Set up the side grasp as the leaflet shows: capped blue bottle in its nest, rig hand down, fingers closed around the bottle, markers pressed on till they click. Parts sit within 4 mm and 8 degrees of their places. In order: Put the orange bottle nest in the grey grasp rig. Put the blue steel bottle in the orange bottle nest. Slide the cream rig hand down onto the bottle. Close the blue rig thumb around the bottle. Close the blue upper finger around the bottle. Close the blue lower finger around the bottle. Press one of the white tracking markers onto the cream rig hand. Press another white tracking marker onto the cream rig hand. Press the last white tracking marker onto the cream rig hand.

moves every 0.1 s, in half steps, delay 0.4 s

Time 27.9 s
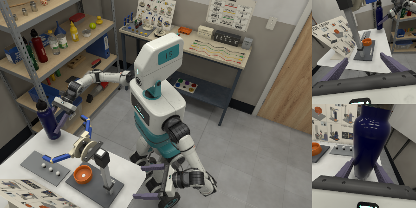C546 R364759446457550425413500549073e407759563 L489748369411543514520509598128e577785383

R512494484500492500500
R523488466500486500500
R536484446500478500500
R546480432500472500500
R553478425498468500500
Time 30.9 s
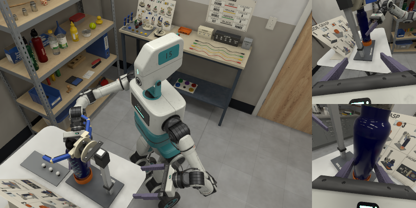C546 R420754386516550415402500482073e404756509 L489748369411543514520509598128e577786383

R500518502
R500514502
R500510500
hold
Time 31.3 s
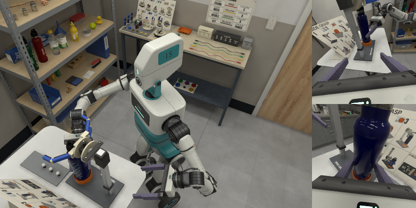C546 R420758386516550415402500482073e404759509 L489748369411543514520509598128e577786383

hold
hold
hold
R500498500500500500525
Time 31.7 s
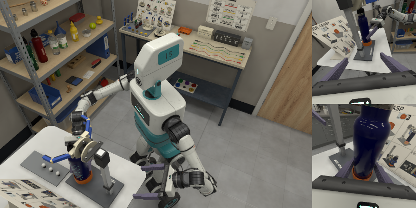C546 R420761386516550415402500482073e405761510 L489748369411543514520509598128e577786383

hold
hold
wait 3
R501502504
R497500519
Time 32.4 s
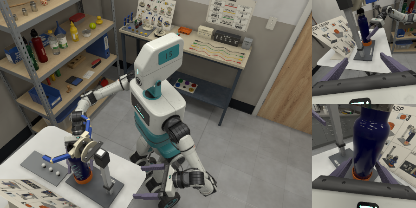C546 R420761386516550415402500482098e405761510 L489748369411543514520509598128e577785383

R494496537
R489494558
R489492571500500500460
R497482575502498500460
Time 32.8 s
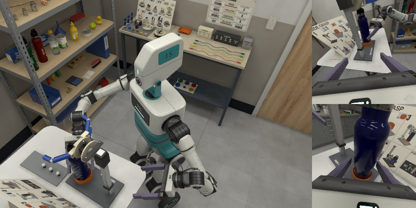C546 R420761386516550415402500482098e404761510 L489748369411543514520509598128e577786383

R511466571502498500460
R536446551504498501500
R557428528506496501500
R569420512
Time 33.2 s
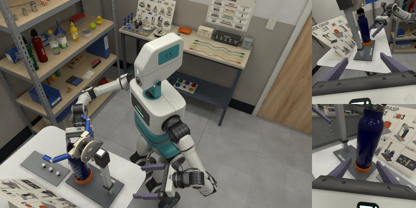C546 R418759399515550415402500482098e402762521 L489748369411543514520509598128e577786383

R572418505504498501460
R571418501504498501460
R570418495504498499460
R565416488504498499473
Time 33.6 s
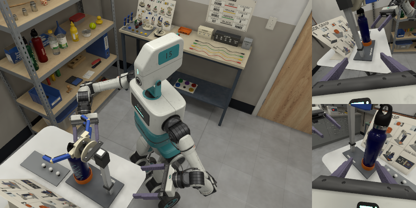C546 R427746409517552416402500480077e400756526 L489748369411543514520509598128e577786383

R558412483504500501500
R544408473502502502500
R531406465502504500500
R518404459502504500500
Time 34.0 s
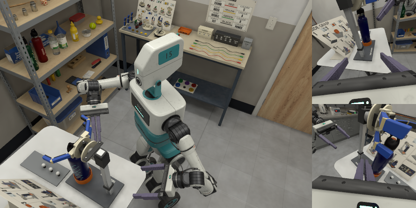C546 R442729409517555418402500479000e399741515 L489748369411543514520509598128e577786383

R509404454502504500500
R504410445500506500500
R500420433500508502500
R492444422502510502500
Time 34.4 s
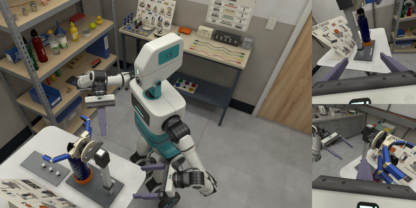C546 R451708403515557419402500481000e405722503 L489748369411543514520509598128e577786383

R489466417502510500500
R487486431
R489500453498504502500
R492504477498504502500
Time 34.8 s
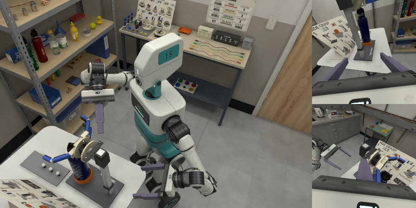C546 R452690390512559420401500486000e417705492 L489748369411543514520509598128e577786383

R497500492
hold
hold
R498514500
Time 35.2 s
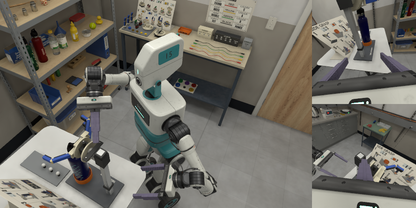C546 R450688377508561421401500489000e429698484 L489748369411543514520509598128e577786383

R498528500
R496532501
R498532500
R500540500e480534499
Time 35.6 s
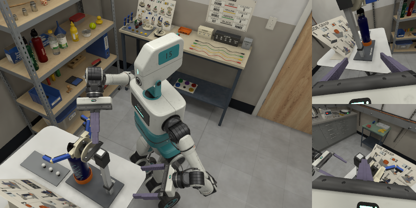C546 R450688377508560421400500490000e429698483 L489748369411543514520509598128e577786383

R500560498
R497574496
R498582498
R500586500
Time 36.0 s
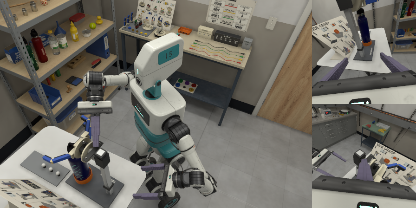C546 R449694377507559420400499490000e425702484 L489748369411543514520509598128e577785383

R500588500
R498588498
R500586498
R500586498
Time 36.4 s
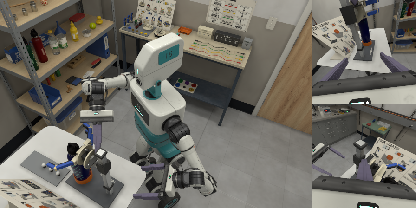C546 R449708377507559420400499490000e419712485 L489748369411543514520509598128e577786383

R500586498
R498578500
R498564500
R500550500
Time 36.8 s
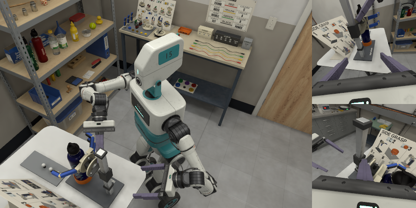C546 R449725377508559420400499490000e414723487 L489748369411543514520509598128e577786383

R498540498
R498534498
R498528500
R500520500
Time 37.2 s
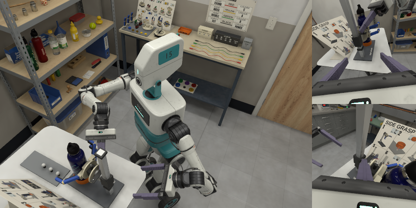C546 R449738377508559420400500490000e411731489 L489748369411543514520509598128e577786383

hold
hold
R498502502 L486494488502504498460
R497486509 L468486477501508494460
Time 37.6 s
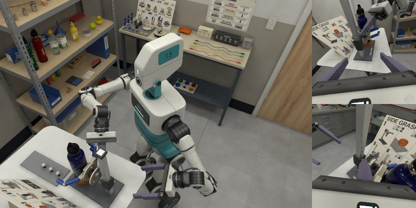C546 R449742377508559419400499490000e410735490 L489748369411543514520509598128e577786383

R496466525 L450478463500514490460
R495458549 L438472455500518490500
R495468570500508500500 L428470450500520490460
R496488578500516500500 L419474450500520490460
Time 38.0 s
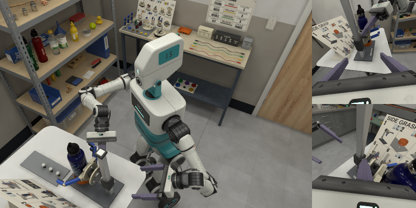C546 R449742378508560420400500490000e410734490 L487747368411544516522508597128e577784382

R495510570502520500500 L425480457498518490460
R493526558502524500500 L433488462499514494460
R490536550502526500500 L430494466499514496460e461320494
R483544549502526500500 L413502477497516496476e418352492
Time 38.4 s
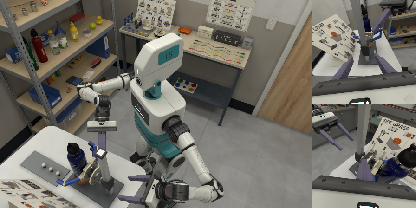C546 R448735389504560420400500494000e407731495 L473742358419551530537504593073e576762367

R478546544500524500500e493518517 L398514495497518496500
R481536531500520500500e495518509 L397524514499518496500
R487522520502512500500 L401532525499518496500
R495510509502506500500 L404536533500518498500
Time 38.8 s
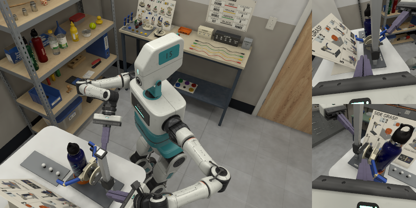C546 R447741402490560421401500512000e404730502 L458739350427556539549502587000e572722362

L407538539500516500500
L415538537500514500500
L428532533500512500500
L447524526500508500500
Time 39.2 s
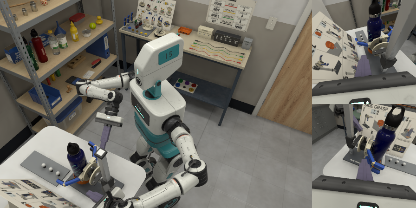C546 R443747408480560422403500525000e402733505 L436745353436559549561500579000e547706359

L468516517500504500500
L487506508
hold
L500500500500500500500
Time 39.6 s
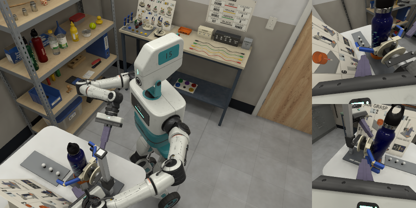C546 R443748408480560423403500525000e402733505 L419752360442560555569500572000e525707360

hold
hold
R485502506 L490502512
R469502509 L482502525
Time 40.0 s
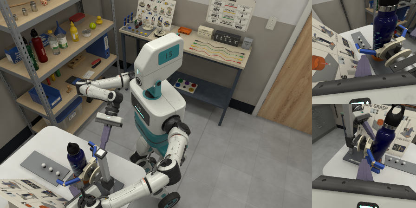C546 R443747408480560423403500525000e402733505 L417753362443560556570500572000e521707361

R452502505 L478500542
R445500498 L481500549
R444500488 L489500544
R450500479 L497500535
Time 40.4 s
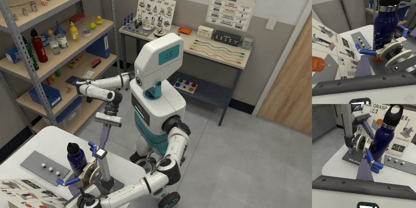C546 R441748409480560423403500525000e402734506 L415754363443560556570500572000e520707361

R466500479 L501500522
R479500483 L502500514
R488500488
R493500493 L501500506500502500500
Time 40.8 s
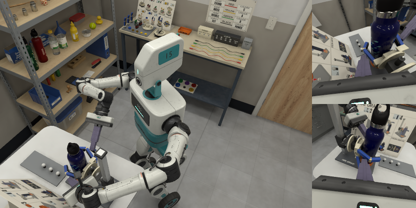C546 R430748407480560423403500525000e400737513 L412754373443560556570500572000e520705362

R509500507
R527500520
R555506528
R574514523
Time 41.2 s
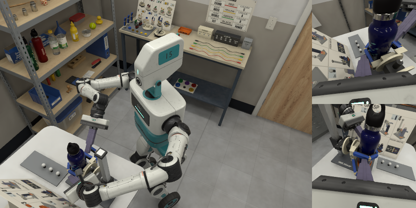C546 R426748404480560423403500525000e400737513 L412754375443560555569500572000e521704362

R570536507
R550556496
R516552500
R483534509
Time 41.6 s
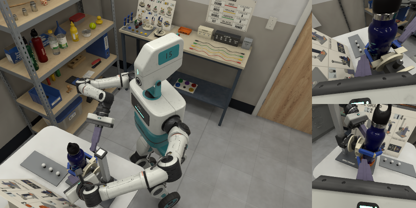C546 R434749408480560423403500525000e400737512 L412754375443560555570500572000e521704362

R459516510
R448504502
R444500490e491500534
R447500482
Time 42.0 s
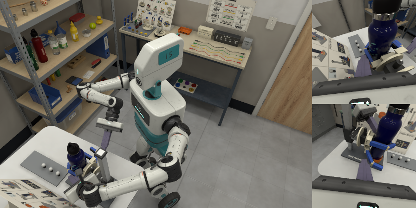C546 R441759408480560423403500525000e402741507 L412754374443560556570500572000e521704362

R460498480
R473498484
R486498486
R490500489
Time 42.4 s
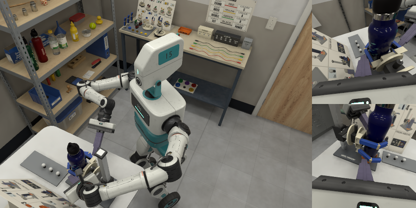C546 R431760407480560423403500525000e400743515 L412754374443560555570500572000e521704362

hold
hold
R506492511 L506490489
R511484531498500500540 L518480473
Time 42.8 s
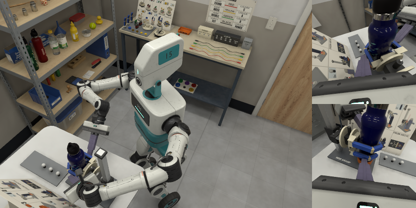C546 R425760404480561423403500525000e400743515 L412754375443560555570500572000e521704362

R506470550500498500500 L537464454500496500500
R488464556 L554456443500492500500
R450478540502498500500 L567454437498488498500
R413502515502496500500 L575460434497482496540
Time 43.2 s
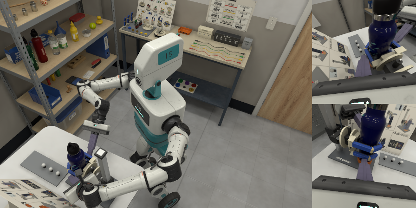C546 R426759406480560423403500525000e399743516 L413752373443560556570500571000e521704362

R396520498502496500500 L579462433497480496540
R395528490502496500500 L581462433497478496540
R399532485502496500500 L585460445497474496540
R399532485500496500500 L589458462497472496540
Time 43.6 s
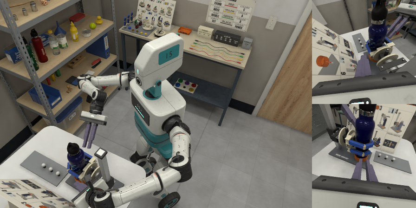C546 R419753415481561423403500524025e398741526 L426743360439561551564500577000e531702361

R401532487 L592454490499472496540
R405532488500498500500 L589454515499474496540e604536518
R413530487500496502500 L578458535499476496529
R419528488 L568464548500476498500
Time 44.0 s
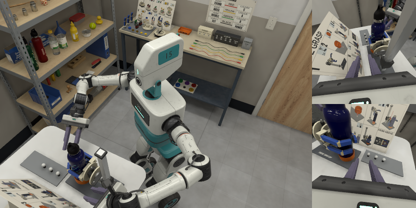C546 R397760412484562423402500520040e398746533 L444735348432563538549500587043e550701362

R436524492498498500500 L564466559500478498500
R456516493 L560468562500480498500
R471508494 L556472560500482498500
R485504496 L552476559500484500500
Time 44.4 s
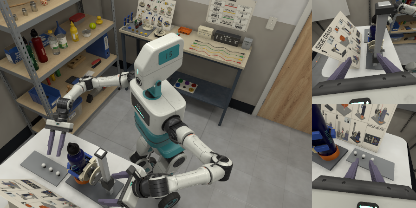C546 R376766409487562423401500517040e398749532 L462725352427564523531500595100e572708366

R496500501500500502500 L550480559502484500500e524528510
L552482565502482500500e544498534
L560480576500480500500
R500500500 L563484583501478504500
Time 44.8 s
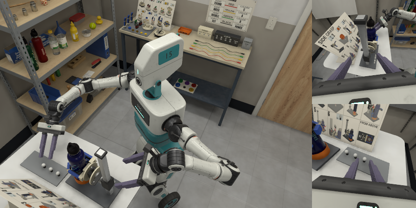C546 R367770408488562422401501516040e399750529 L474718365424564511516501599100e583721368

L563490583501478506500
L563492581501480506500
L561496580501480504500
L553500567501482504500
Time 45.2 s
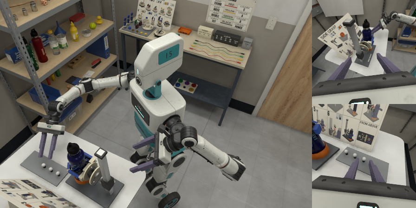C546 R367770408487562422401500516040e399750529 L486714380422563500501501600100e591723374

L540500549501488504500
L525500529500494502500
L510500513
hold
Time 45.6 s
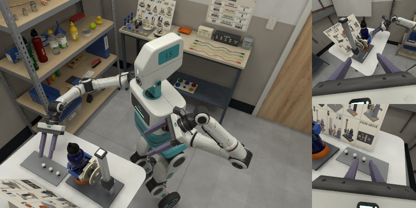C546 R367770408487562422401500516040e399750529 L499713397420559486484501599100e604725389

hold
hold
R498512488
R494522475
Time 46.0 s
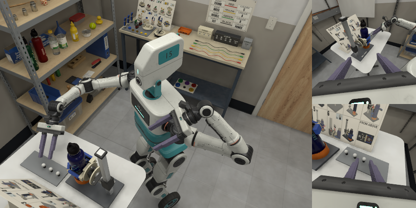C546 R367770408487562422401500516040e399750529 L504713403420557482479500598100e608727396

R493528467
R495526468
R496520476
R498514484
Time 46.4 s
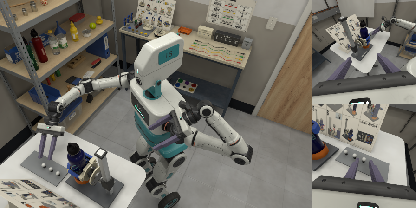C546 R367771406487562422401500516040e399750528 L504713403420557483479500598100e607727396

hold
R500502498
hold
R500500500500500500460
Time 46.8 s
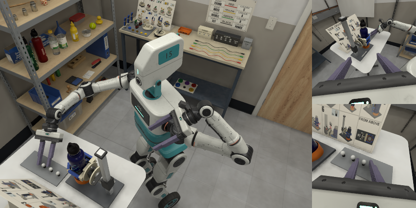C546 R366776400487562422401500516040e400752522 L503713403420557483479500598100e607727396

hold
hold
hold
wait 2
R498498500
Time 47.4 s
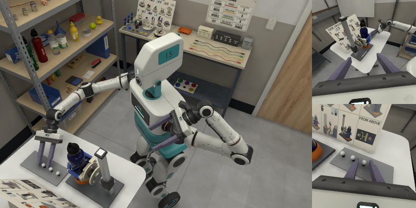C546 R366777400487562422401500516039e400752521 L503713403420557483479500598100e607727395

R498486500
R500472500
R502466500
R502466500
R500478500
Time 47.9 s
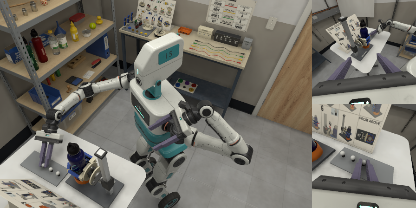C546 R366777400487562422401500516017e400752521 L503713403420557483479500598100e607727395

hold
R500500498
hold
R502498500
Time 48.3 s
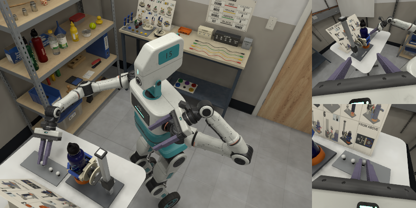C546 R366770400487562422401500516017e399749520 L503713403420557483479500598100e607727395

R512484502
R525466506
R546448509
R567438514500498500500
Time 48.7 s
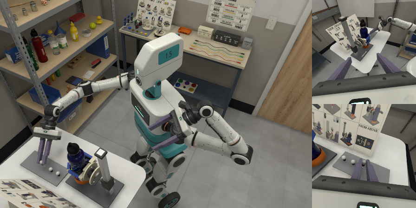C546 R366769400487562422401500516017e399749520 L503713403420557483479500598100e607727395

R579432514500496500500
R585434515e496464513
R587434515502496498500e497458507
R588436517
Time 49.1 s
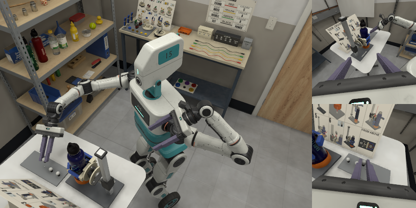C546 R371762401487561422401500516017e399746522 L503713403420557483479500598100e607727395

R589436515500496500500
R589436513500496500500
R590438508500496500500
R591440502500496500500
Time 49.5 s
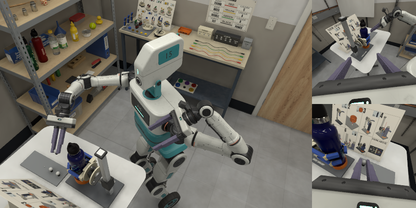C546 R389748404488561422401500514017e398738525 L503713403420557483479500598100e607727395

R594442492
R594448479502498498500
R589458460
R580468441
